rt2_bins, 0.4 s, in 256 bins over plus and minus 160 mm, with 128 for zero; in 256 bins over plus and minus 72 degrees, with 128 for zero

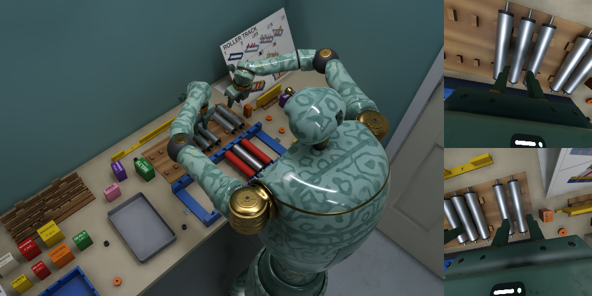R 594 -130 972, 25 3 -97, 10 -99 -1, 36. L 577 53 938, 0 1 -100, 10 -99 -1, 36. Base. Camera -296 609 2134, 49 -38 -79, -59 -80 1

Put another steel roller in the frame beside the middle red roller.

0 128 128 128 128 128 128 171 128 129 114 128 128 128 171 128 128 128
